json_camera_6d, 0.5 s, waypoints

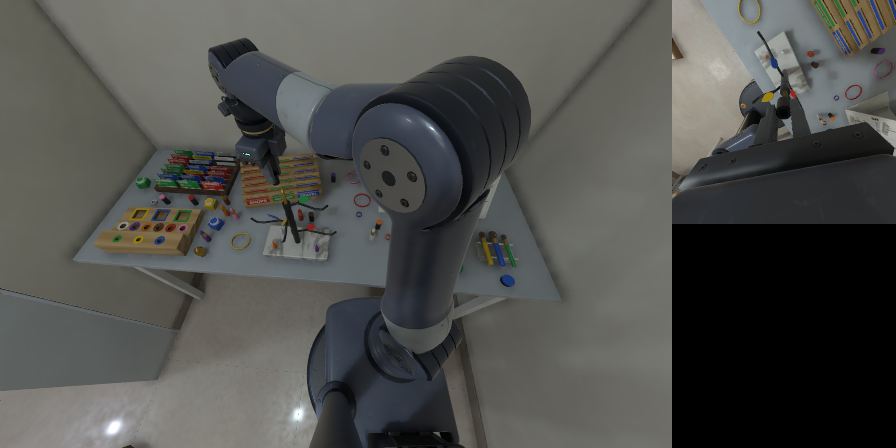R -150 -119 537, 0 54 84, 29 -81 51, 20. Base. Camera 742, 0 -54 -84
{"arm": {"position": [-0.150, -0.119, 0.537], "rotation": [-0.957, -0.245, 0.156, 0.291, -0.808, 0.513], "gripper": 0.020}, "base": [0.000, 0.000, 0.000]}

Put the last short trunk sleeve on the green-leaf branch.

{"arm": {"position": [-0.139, -0.109, 0.545], "rotation": [-0.959, -0.236, 0.155, 0.282, -0.805, 0.522], "gripper": 0.014}, "base": [0.000, 0.000, 0.000]}
